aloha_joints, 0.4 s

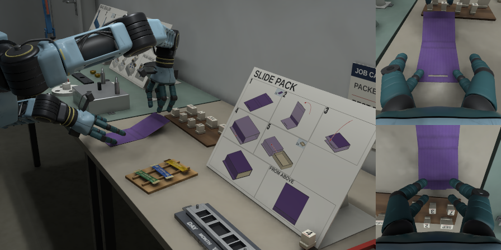R joints 105 29 -124 59 -58 81 136, 569 -245 858, -14 7 -99, 42 91 0, 39, tips 19 -28 131, 19 28 131, -19 28 131, -19 -29 131. L joints 32 0 -81 105 -20 -80 153, 400 -167 809, 78 -35 -53, -41 -91 0, 112, tips 19 66 131, 19 -66 131, -19 -39 132, -19 39 132. Torso joints 601. Base. Camera -555 -1027 1337, 80 48 -37, 51 -86 0
[0.553, -0.005, -1.422, 1.824, -0.341, -1.403, 2.667, 1.00, 0.019, 0.066, 0.131, 0.019, -0.066, 0.131, -0.019, -0.039, 0.132, -0.019, 0.039, 0.132, 1.839, 0.512, -2.165, 1.034, -1.004, 1.418, 2.371, 0.35, 0.019, -0.028, 0.131, 0.019, 0.028, 0.131, -0.019, 0.028, 0.131, -0.019, -0.029, 0.131, 0.601, 0.000, 0.000, 0.000]

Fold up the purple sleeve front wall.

[0.551, -0.004, -1.424, 1.803, -0.339, -1.386, 2.675, 1.00, 0.019, 0.066, 0.131, 0.019, -0.066, 0.131, -0.019, -0.037, 0.132, -0.019, 0.040, 0.132, 1.719, 0.458, -2.156, 0.902, -0.982, 1.416, 2.304, 0.36, 0.019, -0.028, 0.131, 0.019, 0.028, 0.131, -0.019, 0.028, 0.131, -0.019, -0.028, 0.131, 0.601, 0.000, 0.000, 0.000]
